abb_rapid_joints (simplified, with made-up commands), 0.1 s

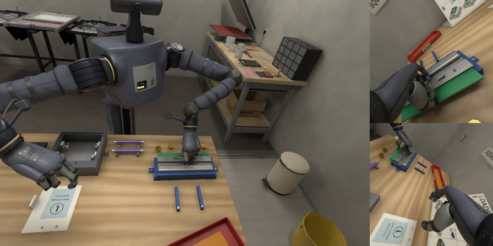R joints 122 116 -100 118 107 -82 -32, 327 -463 200, 0 0 -100, 80 60 0, 62, tips 15 8 125, 24 86 125, 6 86 125, -10 40 66, -22 39 60. L joints 81 29 -107 122 26 -54 76, 432 -37 35, 9 -13 -99, -74 65 -16, 13, tips 17 -27 107, 17 -66 108, 7 -45 63, -10 -43 56, -22 -42 51. Torso joints 700. Base. Camera 733 -495 670, -46 64 -61, 74 66 13
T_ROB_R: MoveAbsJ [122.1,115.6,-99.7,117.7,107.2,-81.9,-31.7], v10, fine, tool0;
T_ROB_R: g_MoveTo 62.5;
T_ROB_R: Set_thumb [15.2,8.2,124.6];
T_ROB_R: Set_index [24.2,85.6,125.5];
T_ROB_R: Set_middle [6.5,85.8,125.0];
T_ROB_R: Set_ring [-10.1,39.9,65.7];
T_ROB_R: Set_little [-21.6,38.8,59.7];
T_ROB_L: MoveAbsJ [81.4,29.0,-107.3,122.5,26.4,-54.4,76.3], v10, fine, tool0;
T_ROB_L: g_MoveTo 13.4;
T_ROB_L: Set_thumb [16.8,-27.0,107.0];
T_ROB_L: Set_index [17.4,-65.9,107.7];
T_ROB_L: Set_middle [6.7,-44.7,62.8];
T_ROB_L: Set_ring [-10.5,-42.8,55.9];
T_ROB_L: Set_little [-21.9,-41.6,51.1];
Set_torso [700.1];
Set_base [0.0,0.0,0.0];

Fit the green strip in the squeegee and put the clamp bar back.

T_ROB_R: g_MoveTo 62.8;
T_ROB_R: Set_thumb [15.2,8.5,124.6];
T_ROB_R: Set_index [24.1,85.7,125.5];
T_ROB_R: Set_middle [6.5,86.0,125.0];
T_ROB_R: Set_ring [-10.4,40.0,65.4];
T_ROB_R: Set_little [-21.3,38.8,59.8];
T_ROB_L: MoveAbsJ [81.4,29.1,-107.4,122.4,26.5,-54.1,76.1], v10, fine, tool0;
T_ROB_L: g_MoveTo 12.6;
T_ROB_L: Set_thumb [16.8,-26.0,107.0];
T_ROB_L: Set_index [17.4,-66.9,107.7];
T_ROB_L: Set_middle [6.7,-44.8,62.7];
T_ROB_L: Set_ring [-10.7,-43.1,55.4];
T_ROB_L: Set_little [-21.2,-40.6,51.9];
